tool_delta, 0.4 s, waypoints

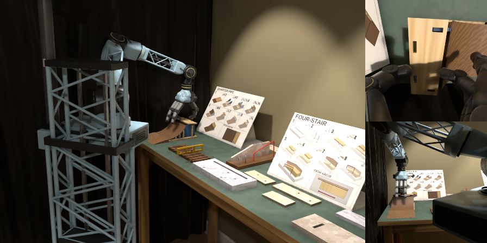R 16 561 2271, -6 100 -4, -86 -7 -51, 50, tips 0 -38 162, 30 94 177, 0 35 162, -30 96 176. Camera 1505, 0 25 97, 100 -1 0

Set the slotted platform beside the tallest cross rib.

R502501504500500500485t500514494m500480492r500500500
